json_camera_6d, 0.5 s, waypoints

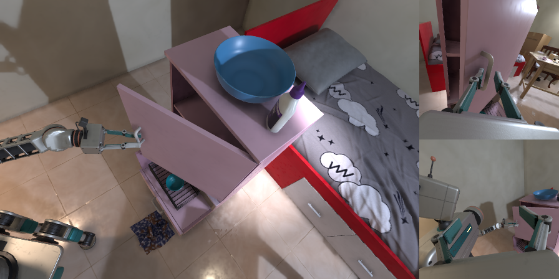R -397 311 -8, -11 -86 50, 98 -2 19, 144. L -285 2 815, 95 3 30, 11 89 -45, 30. Camera 1612, 14 -45 -88
{"right": {"position": [-0.397, 0.311, -0.008], "rotation": [0.148, -0.509, -0.848, 0.982, -0.022, 0.185], "gripper": 0.144}, "left": {"position": [-0.285, 0.002, 0.815], "rotation": [0.278, -0.457, -0.845, 0.109, 0.889, -0.445], "gripper": 0.030}}

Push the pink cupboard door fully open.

{"right": {"position": [-0.397, 0.311, -0.008], "rotation": [0.149, -0.509, -0.848, 0.982, -0.022, 0.185], "gripper": 0.144}, "left": {"position": [-0.333, -0.003, 0.806], "rotation": [0.329, -0.443, -0.834, 0.088, 0.894, -0.440], "gripper": 0.030}}
